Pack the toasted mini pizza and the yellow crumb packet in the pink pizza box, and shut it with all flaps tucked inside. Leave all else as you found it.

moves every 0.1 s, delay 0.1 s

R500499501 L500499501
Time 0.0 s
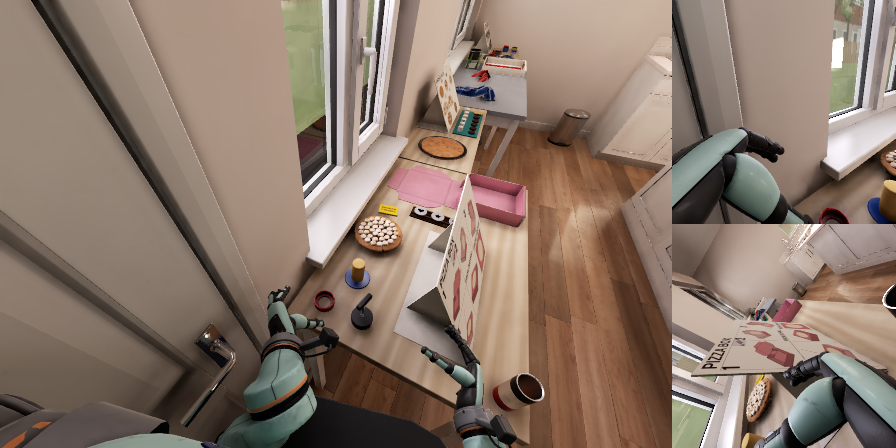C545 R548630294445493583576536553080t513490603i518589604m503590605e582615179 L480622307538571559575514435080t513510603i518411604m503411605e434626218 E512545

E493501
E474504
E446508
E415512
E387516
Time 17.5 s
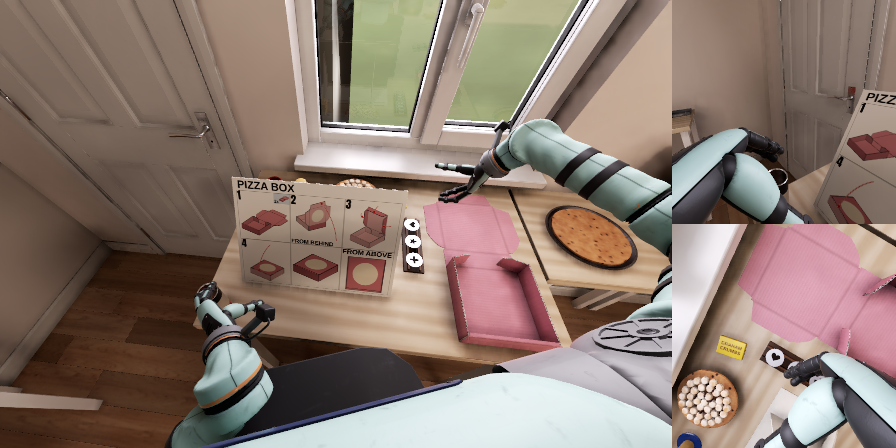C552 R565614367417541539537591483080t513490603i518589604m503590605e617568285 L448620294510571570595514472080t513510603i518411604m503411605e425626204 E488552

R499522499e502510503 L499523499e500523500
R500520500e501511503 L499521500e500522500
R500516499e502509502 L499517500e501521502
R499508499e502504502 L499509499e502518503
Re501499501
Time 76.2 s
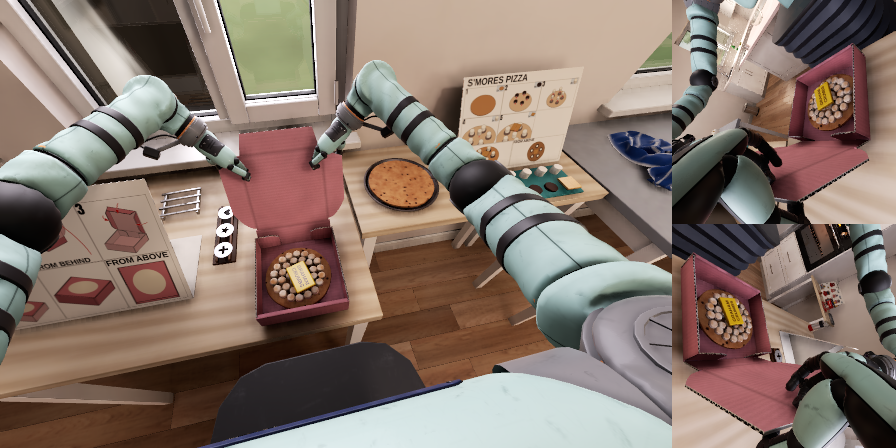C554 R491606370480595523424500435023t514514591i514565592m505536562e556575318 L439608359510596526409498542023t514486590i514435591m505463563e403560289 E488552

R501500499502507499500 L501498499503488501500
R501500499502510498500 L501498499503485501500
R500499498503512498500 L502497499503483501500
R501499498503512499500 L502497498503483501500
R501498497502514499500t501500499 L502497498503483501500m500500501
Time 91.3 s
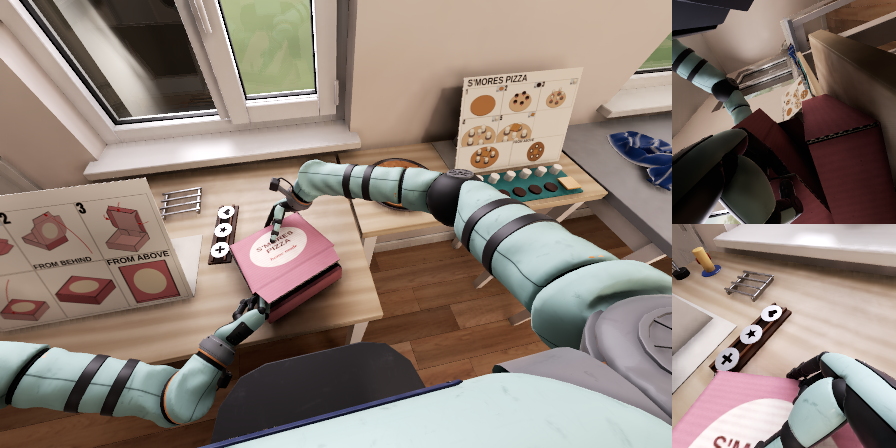C553 R456637339455560434462554575061t513489603i513590604m505537563e548579317 L456634298489535593410536475000t515470587i516459593m505462553e378584255 E488552

R518500497500507500500i499499500
R517500496500507500500
R517500495500506500500
R516500495501506500500
R515500495501506500500i500498501
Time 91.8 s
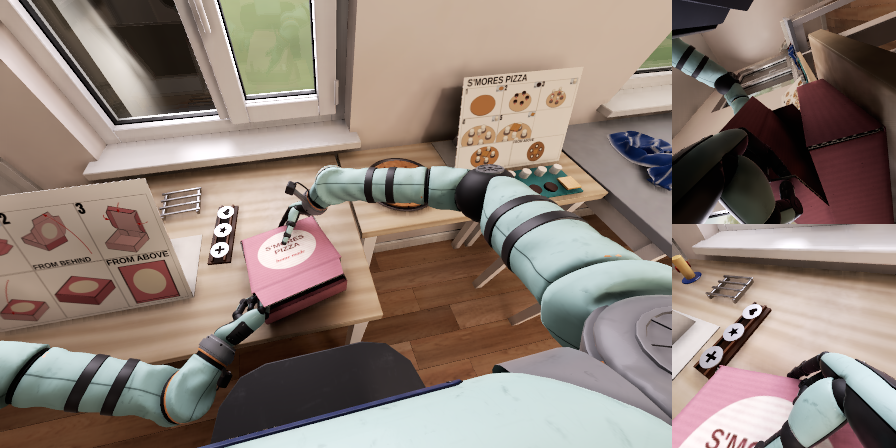C553 R464637338448561440470553580061t513489603i513590603m505536562e560578317 L455634298489535593410536475000t514471588i516459593m505462553e378584255 E488552

R514500495500505500500 Lt503492496i503511491
R514500495501504500500i500497501e514495499
R512500495501504500500e512495499
R509499495500503500500i499497501
R506499497m501501501
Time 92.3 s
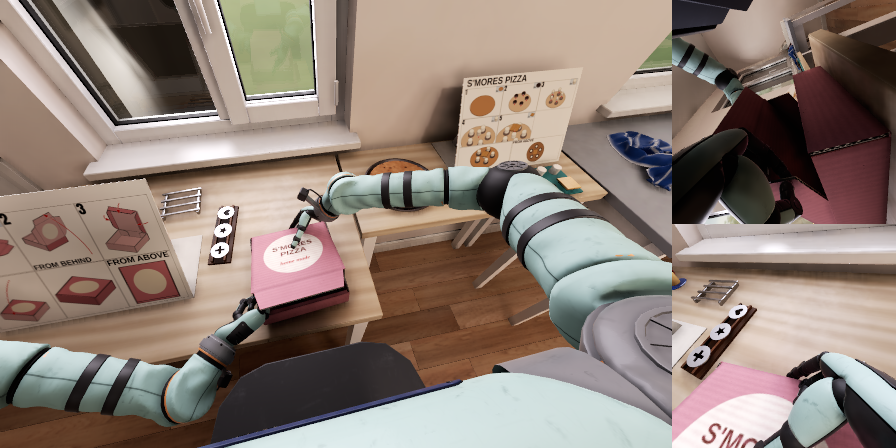C553 R471638337442562448478550584061t514489603i513590604m505536562e568575317 L455634298489535593410536476000t514471588i516458593m505462553e378584255 E488552

Rt499500500
hold
Ri499497501
R501500498 Lt503493498i502509494
Ri500496501 L501498498500497500500t501498499i501503498
R501500498500500500500 L502498497501495500500t500501500i500499500
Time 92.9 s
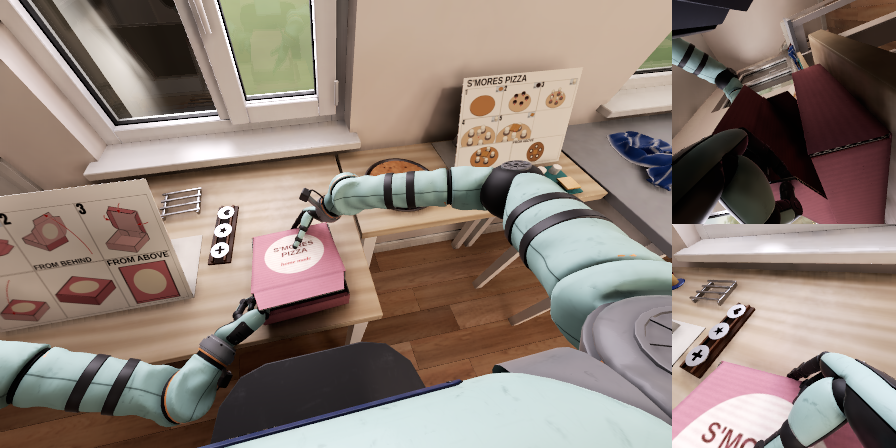C553 R471638337442562448478550584061t513489603i513590604m506537563e569575317 L455634298488535593410536475000t514471588i516458593m505462553e378584255 E488552

R500500499 L503497494501495499500t500502500
L503496490500495499500t500502500i499498501
R500500498501500500500m499501500 L503494484t500503500i499497501
Ri500498500 L501493480501499500500t500506501i499493500m500500501
R500500498501499501500 L491493482t500507502i499488499m500499503
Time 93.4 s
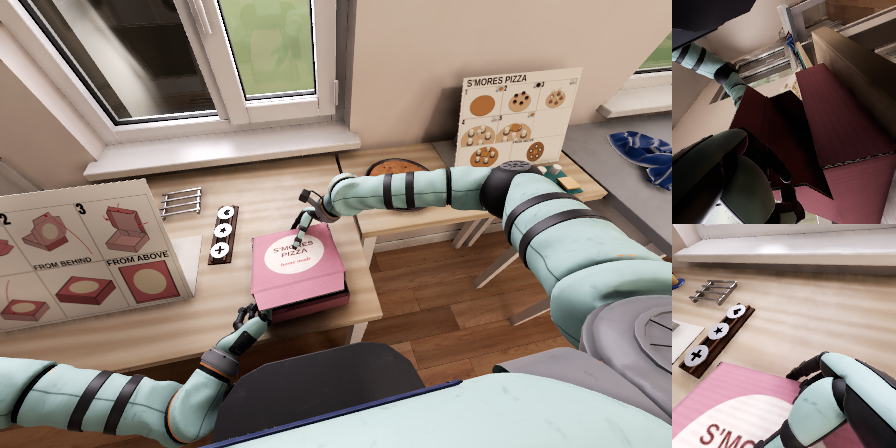C553 R471638337442563449478549584061t513488603i513588604m506537562e569575317 L456633292482535592413537468003t514474588i515455594m505462553e379589251 E488552

Rt499502501 L480494487t500504502i499491498m500501504e486485490
R500499498501500500500i500497501 L473496490t501500501m500502507e484478490
R500500497502500500500i500496501m500499501 L470496493t501497501e484476489
R500501497505500500500t498503501i500494502 L476492499500499501500t501496500i500500499m500500504
R501501497506500500500t498503501i500494502m500499500 L484487506m500500502
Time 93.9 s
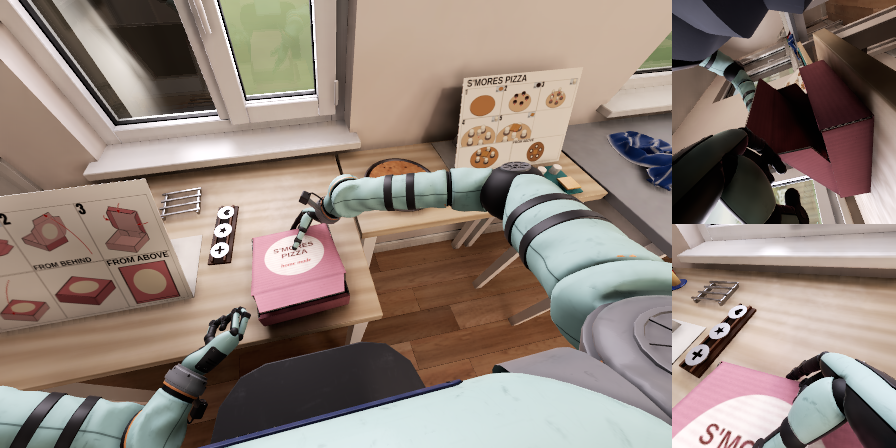C553 R471638336442564450478547586061t514488603i513587604m505537563e569575317 L444630287481535592413537468011t514478591i514445592m505464560e372581245 E488552

R501502497507499501500i500493502 L491483511500499502500
R501502497508499501500t497504501i500493501 L497482513500499502500m500500501
R501501497507499501500i500493501 L504484518497499502500
R501501497505500501500 L511488522494500503500
Rt497505501i500494501 L520494526491500503500e510495529
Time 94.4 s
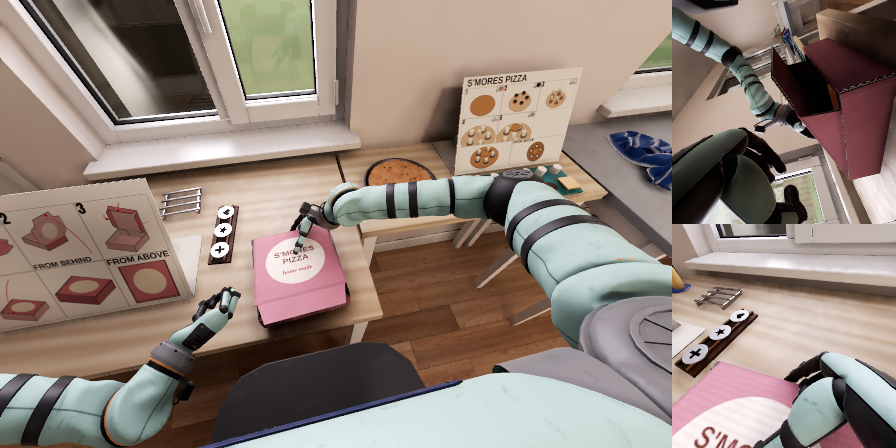C553 R471639336442569457476536590058t514488603i513582605m505536563e571578315 L441623294479536591412534466008t515475590i515445591m505463562e368571246 E488552

Rt497505501 L527498528487501502500e515496537
R501499499501500500500t497505501i500493501 L532499526482504501500e517488539
L533499520477506501500e518478540
R501499498500500500500i500493501 L531498511472507500500e518467538
Ri500495501 L528498503470508498500e518459534
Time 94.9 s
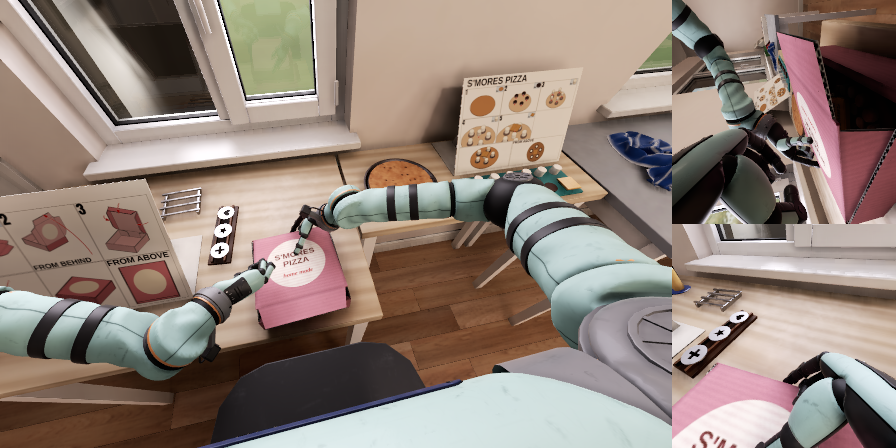C553 R471640336442570458476534591055t513490603i513579606m505536563e571579315 L457623308483564575409518463008t515475590i515445591m505463562e376565265 E488552

L525498498469509497500e521454530
R500499499500500500500t497503501 L522499496470509497500e522453526
L518498496474508498500e523460521
R501498499499500500500t498503500 L514499497480506498500e522468517
R501498498 L508499498489503499500e514482510
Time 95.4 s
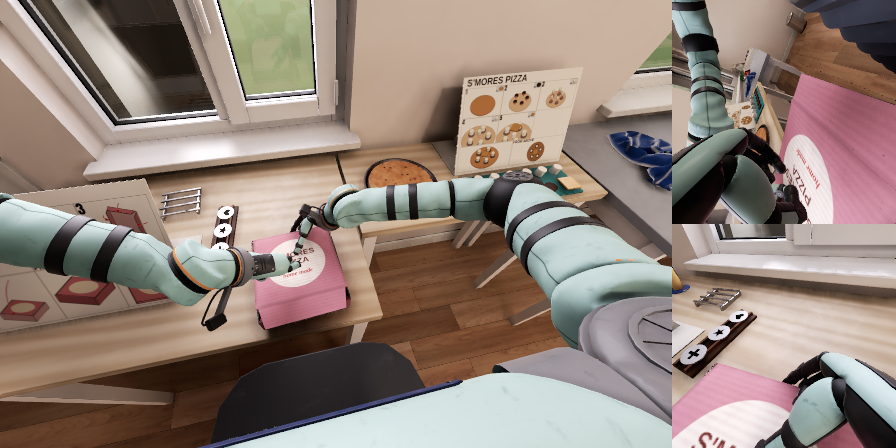C553 R471640336442570458477535591054t512490603i513578606m505536563e571579315 L468624306494593537404505472008t515475590i515445591m505463562e388543280 E488552

Le504494503
Rt499500500
Rt499501500i500498501
hold
Rt500502500i500499500
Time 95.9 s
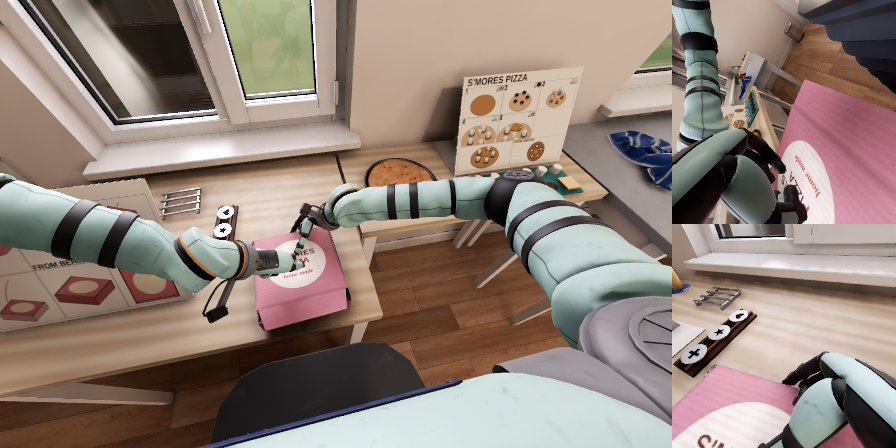C554 R471639335442570457477536590052t511492603i513577607m505536563e571578315 L470624306495596528403503474008t515475590i515445591m505463562e391538282 E488552

R500499499t501502500i500499500 L500499500
Rt501502500i500500499
Ri500501500
Rt501501500i500502500 L500499499
Ri500505499
Rt500499500i500508498
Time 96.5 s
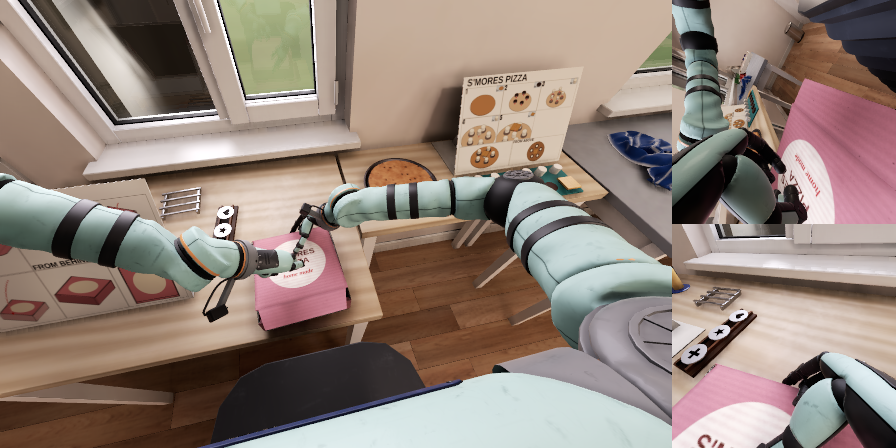C554 R471640335442570457477536590051t513494603i513579606m505536563e571579315 L470624306495596528403503474008t515475590i515445591m505463562e391538282 E488552

Rt500497500i500509498
Rt499496500
hold
hold
hold
L504498493498500499500t499505500i499495500
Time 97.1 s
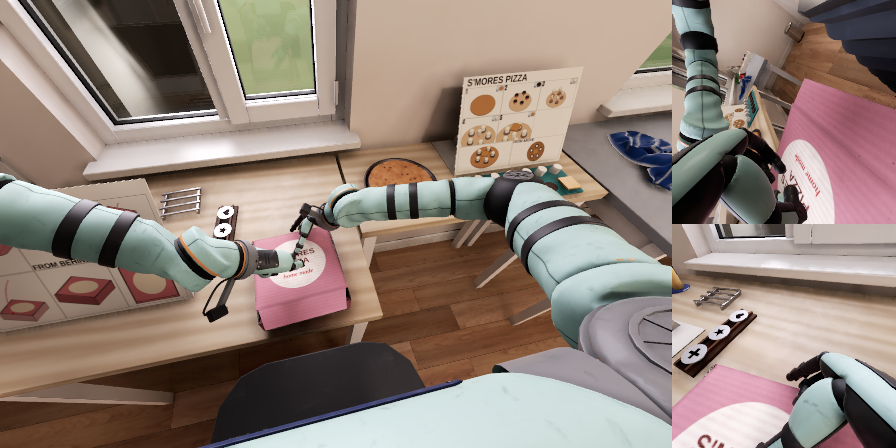C554 R471640335442570457477536590060t512490603i513589604m505536563e571579315 L470624306495596528403503474008t515475590i515445591m505463562e391539282 E488552

R500499499 L509496486495500499500t499511501i499490500
R500499498 L513495480494500499500t498514502i498485501
R500499498 L515494476493500499500t499515506i499483507
L515494474492501499500t499515511i499486513
R499500498499500500500 L516494474492501499500t500513511i500492510
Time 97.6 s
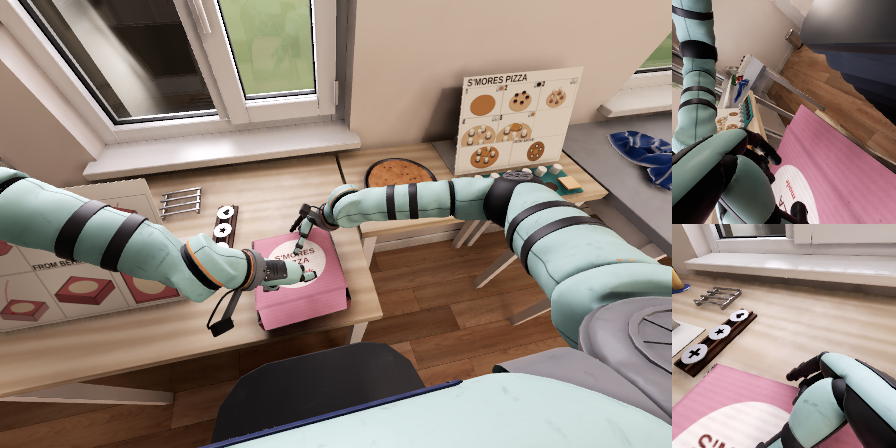C554 R471640335442570457477536590060t512490603i513589604m505536563e571579315 L476622296497598518403502474034t513492595i512427597m505463562e394538284 E488552

L516496475493500499500i501497505e514499509
L514500477494500499500i500498501
Rm500501500 L509508483
R499500498501500500500 L504516490i500499500
R499501498502500500500 L501519494501500501500
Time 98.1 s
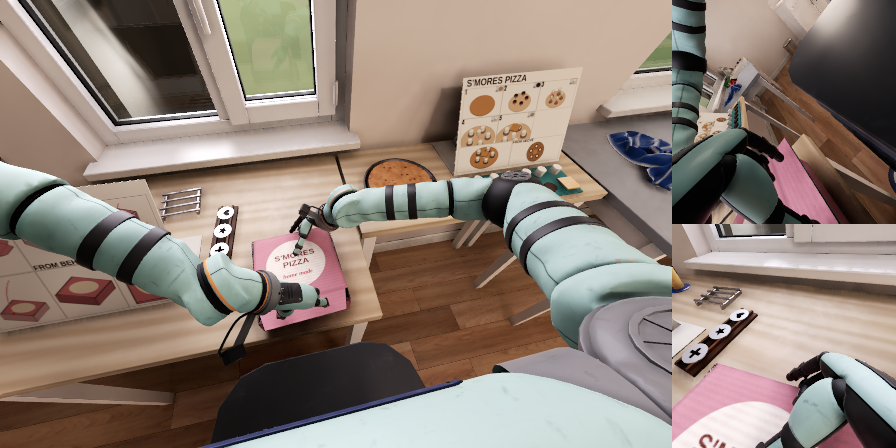C553 R471640335442569457476536590060t513490603i513589604m505536562e570579315 L483625285498600509403501474048t513502604i512419605m505463562e399541289 E488552

R500501498502500501500 L501520495502501501500
R500501497503499501500 L501520496503500500500
R500501497503499500500 L501520497503500500500
R500501498502500500500 L500519497502500501500
R500501498502500500500 L500517497
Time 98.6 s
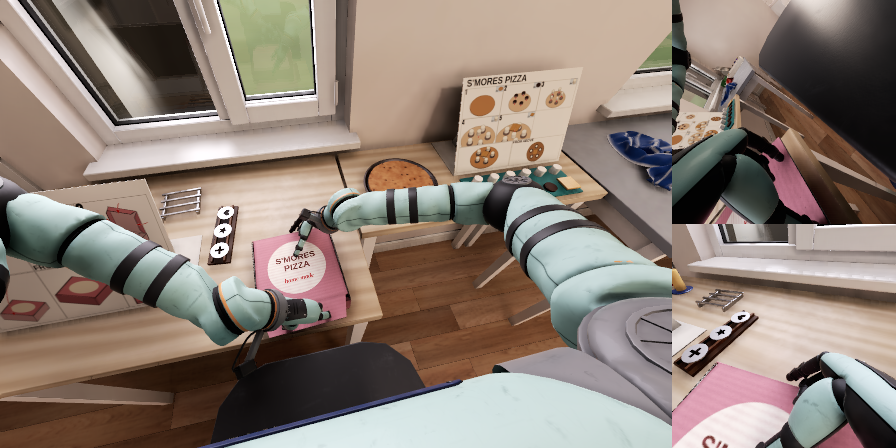C553 R471641335442571460476531592060t512490603i513589604m505537562e571581314 L483636284497599512403500475048t513503604i513419605m505463562e400555289 E488552

L501513497501500500500t500500499
L500509498
Rm501500500 L500506498t501499500
hold
Lt504498501
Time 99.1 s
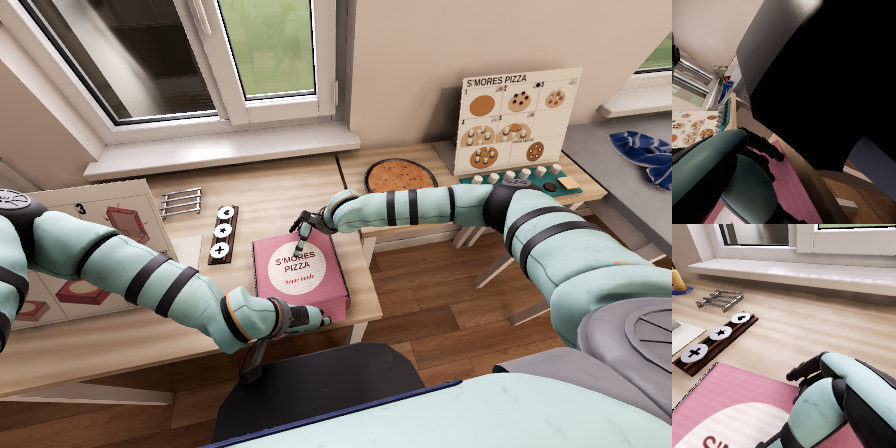C553 R471641335442572462475530592060t512490603i513589604m505537563e571581314 L484642283496599513403499475049t509503603i513419605m505463562e401562288 E488552

Rm500499500 Lt505498501
hold
R501499498 Lt506498501
R501498498
R501496498m500500499 L500502499t506498500
R501495497 L501503498t505497500
R502496495 L501504498
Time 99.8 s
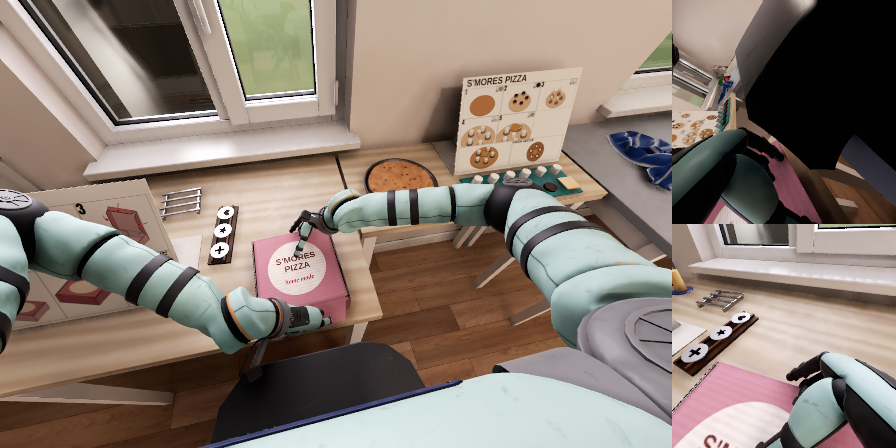C553 R471640335442572461476530592060t512490603i513589604m505536563e572581314 L484642283496599513403499475049t513503604i513419605m505463562e401562288 E488552

R502498493501501501500 L501506498t501498500e501505500
R501500494 L501507498e502505500
R501501497 L500507498t500499500i501501500e501506499
R501500498 L499506499t498500500
R500501498 L499506499t497501500
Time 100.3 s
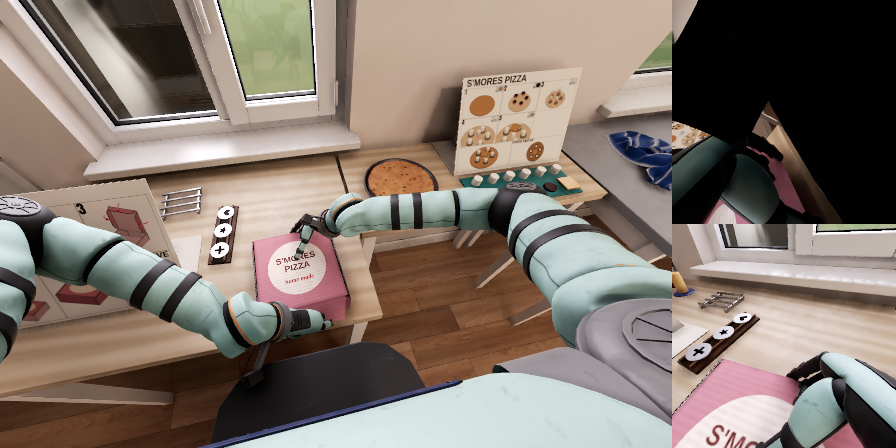C553 R472640333441572463476529593060t512490603i513589604m505536562e573582313 L484644282497599514403501475047t516501604i512418604m505463562e401565288 E488552

R500500499 Li500503501
Ri499499500 Lt497501500
hold
Ri499499500 Lt496501500
Li499501500
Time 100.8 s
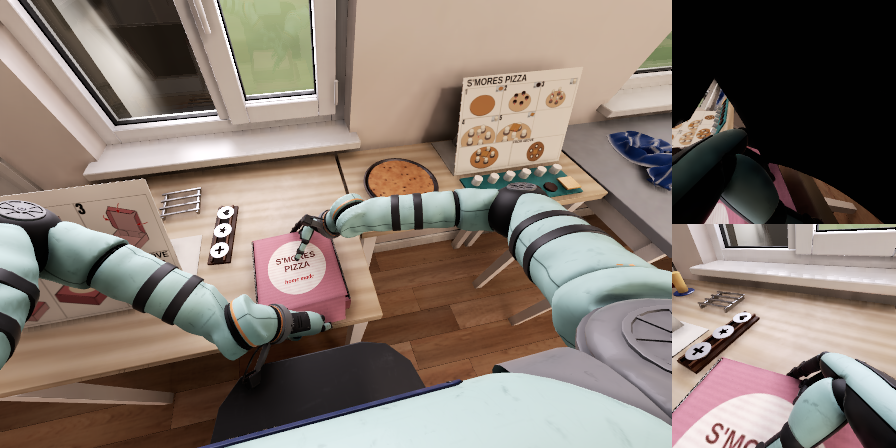C553 R472640333441572463476529593060t512490603i513589604m505536562e573583312 L484646281497599513403500475048t515502604i513420605m505463562e401566288 E488552

Lt496501500
Ri499498501
Li499500500
hold
Lt496499500
Ri499496501 L499498501i499499500
R500499499498500499500 L499496503500501500500
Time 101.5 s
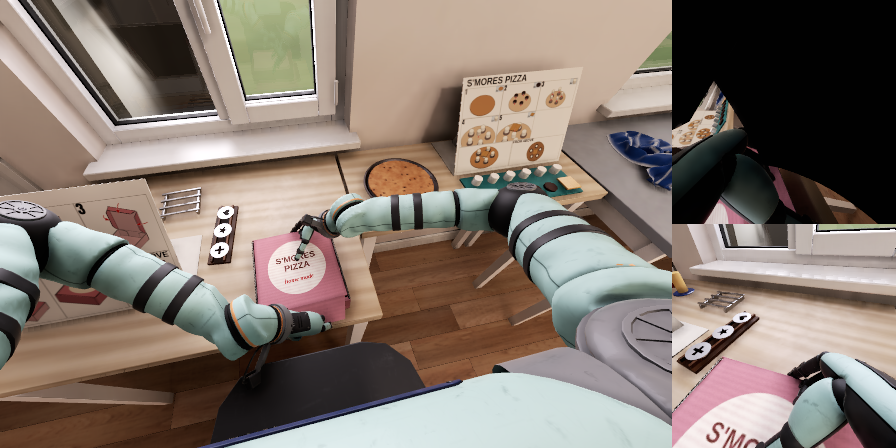C553 R472640333441572463476529593061t512490603i513591603m505536562e573583312 L484646281497599513403500475048t513503604i512420605m505463562e401566288 E488552

R500498499496500499500i499496501 L498495505i500499499
R500497500495501500500 L498494506t496499499
R500496500493501500500i499494502 L498491508
R500496500491501499500i499493502e494486508 L498490508
R499496500490501499500i499491503 L498490508502501500500
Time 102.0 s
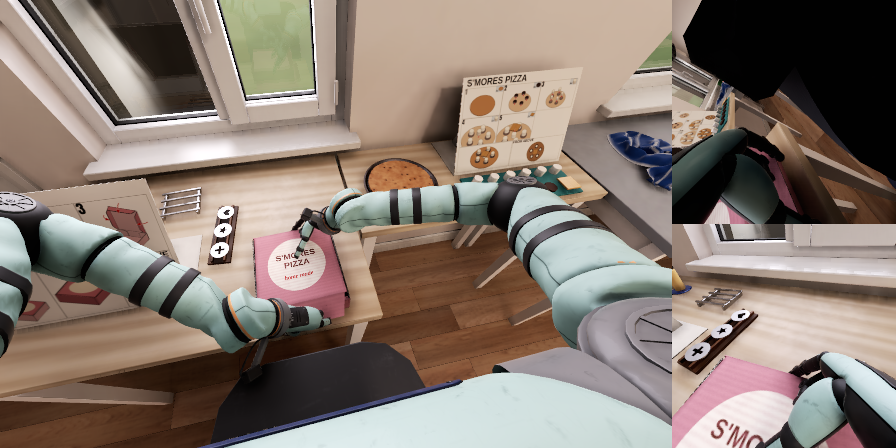C553 R472639333441569458477536591062t512490603i513593602m505536562e572580314 L483644284497599513403500475047t515502604i514420604m505463562e401562288 E488552

R499496500491501500500i499490503 L498489508503500500500t494500500i498499500
R499497500493500500500i499488503 L498489508505500501500t493500500
R499497500494500500500i499487504 L498491508509500502500i498499500
R499497499i499486504m500500501 L498492507512500503500
R499498499i499485504 L498494506514500504500
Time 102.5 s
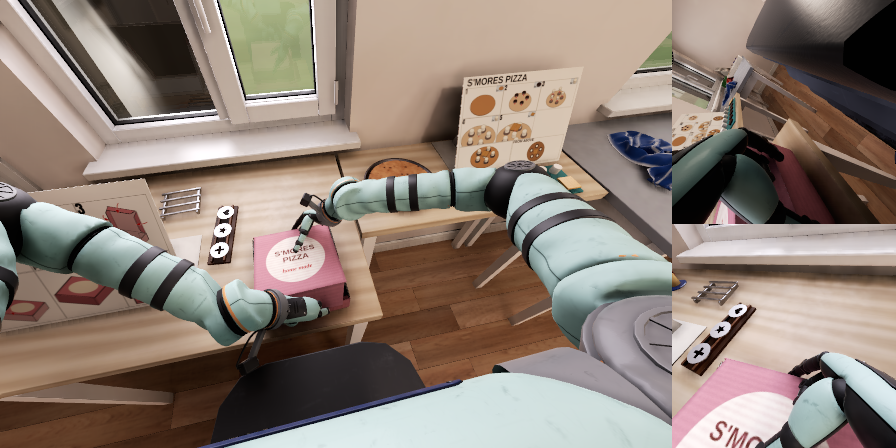C554 R472638334441563450478548585061t512490603i513592602m505536562e570575316 L483639287496598519403500475048t513502604i513419605m505463562e400559288 E488552

R499499499501500500500i500485503 L499495505514500504500i499500500
R499499499502500500500i500487503 L499497504511500503500e503507500
R499498499i501489502 L499498502507501501500e501502500
L500499500
Li501500500
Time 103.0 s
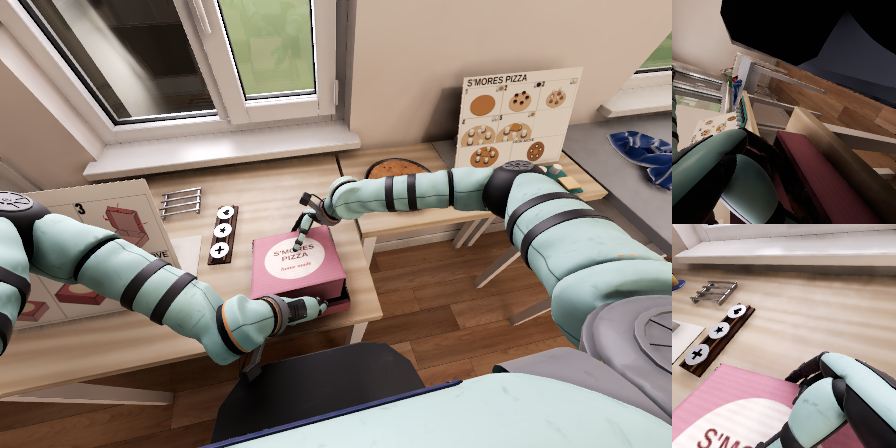C553 R471638335441563450479548585057t513490603i512582605m505536563e569575317 L481637291490591540403501475048t511502604i511419605m505463562e401563288 E488552

Lt498499499
Ri501493501
hold
Lt498500500
Ri501494501
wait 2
Ri501494501
hold
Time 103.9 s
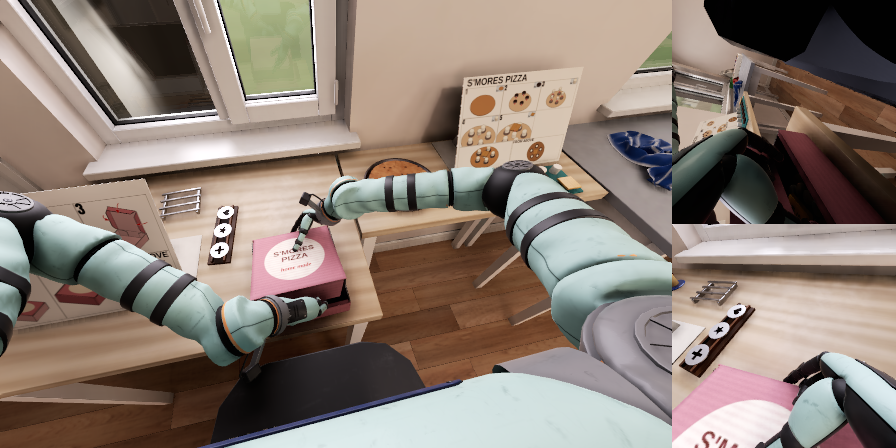C554 R471638335441563450479548585056t513490603i513580606m505536563e569575317 L481637291490591541403501476049t512503604i512419605m505463562e401563288 E488552

hold
hold
Lt498499501
hold
hold
hold
hold
Lt498498500
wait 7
Ri500494501 Lt498498500
hold
hold
Lt498498500
Lt498497500
hold
hold
Lt498497500
Ri500495501
Lt498497500
hold
hold
Ri500496500
Lt498498501
hold
Ri501497501
Ri501496501
hold
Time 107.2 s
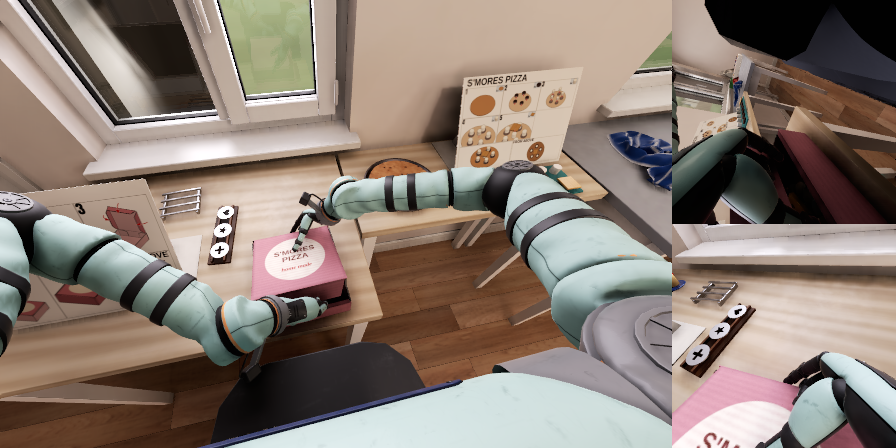C553 R471638335441563450479548585056t513490603i513580606m505536563e569575317 L481637291490591541403501476045t513499605i512419605m505463562e401563288 E488552

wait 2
R500499497502499500500 Lt498500499
R501500495504499500500
R501501494506499500500 L500499499
R501502493507499500500t499500500
R501503493507500500500 Lt497500500
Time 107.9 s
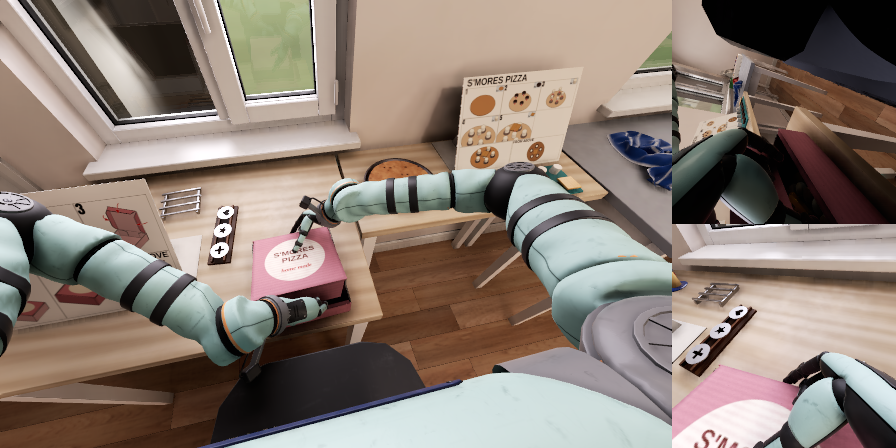C554 R471638334442566452478543587057t515489603i513580606m505536563e570576316 L481637291490591541403501476045t513499604i513419605m505463562e401563288 E488552

R500503493508500501500t495502501
R500504495508499501500t493504501i500499500
R500504496506500500500t491505501i500501500
R500504497504500500500t489507502i500509499
Rt487507502i499511498
